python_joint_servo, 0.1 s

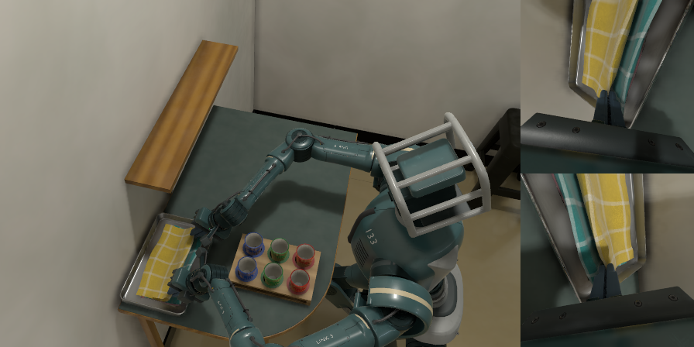R joints 87 8 -96 75 51 -71 -14, 620 17 807, 62 0 -78, 78 1 62, 2. L joints 100 43 -114 96 58 -52 -21, 615 218 809, 63 0 -78, -78 -1 -63, 2. Torso joints 250. Base. Camera 259 713 2064, 14 -61 -78, -97 -25 2
right.servo_j([1.514, 0.136, -1.669, 1.315, 0.888, -1.242, -0.249])
right.gripper.move(0.002)
left.servo_j([1.746, 0.751, -1.983, 1.674, 1.015, -0.910, -0.360])
left.gripper.move(0.002)
torso.move(0.250)
base.move(0.000, 0.000, 0.000)

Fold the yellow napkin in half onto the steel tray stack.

right.servo_j([1.511, 0.138, -1.670, 1.320, 0.889, -1.246, -0.247])
right.gripper.move(0.000)
left.servo_j([1.747, 0.749, -1.984, 1.678, 1.021, -0.920, -0.363])
left.gripper.move(0.006)
